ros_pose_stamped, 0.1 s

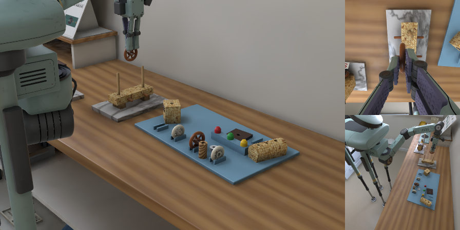R 657 299 205, 0 -1 -100, 8 -100 1, 9. Base. Camera -169 -967 632, 56 72 -41, 79 -62 1
pose: {position: {x: 0.6569, y: 0.2993, z: 0.2051}, orientation: {x: 0.999, y: 0.042, z: -0.001, w: 0.004}}
gripper: {position: 0.0090}
base: {forward: 0.0000, left: 0.0000, turn_left: 0.000}

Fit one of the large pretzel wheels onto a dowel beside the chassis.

pose: {position: {x: 0.6625, y: 0.3220, z: 0.2014}, orientation: {x: 0.999, y: 0.044, z: -0.002, w: -0.001}}
gripper: {position: 0.0089}
